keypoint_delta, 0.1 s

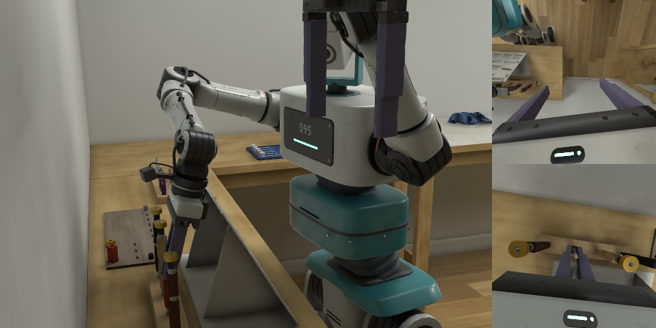R -165 505 1038, -26 96 -6, -25 0 97, 14. L 116 126 660, 0 100 0, 42 0 -91, 128. Base. Camera 635, -1 27 96, 100 2 0

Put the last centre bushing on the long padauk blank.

R500499500503500489497500511 B500500500
